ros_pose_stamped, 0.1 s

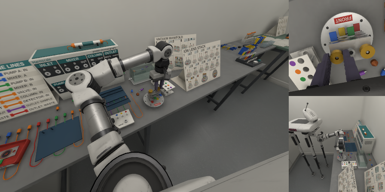R 663 -225 115, 0 0 -100, -17 99 0, 23. Base. Camera 248 -21 505, 67 -18 -71, -26 -96 0
pose: {position: {x: 0.6634, y: -0.2251, z: 0.1145}, orientation: {x: 0.085, y: -0.996, z: 0.000, w: 0.001}}
gripper: {position: 0.0235}
base: {forward: 0.0000, left: 0.0000, turn_left: 0.000}

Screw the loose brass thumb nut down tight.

pose: {position: {x: 0.6635, y: -0.2252, z: 0.1157}, orientation: {x: -0.175, y: -0.985, z: 0.000, w: 0.001}}
gripper: {position: 0.0003}
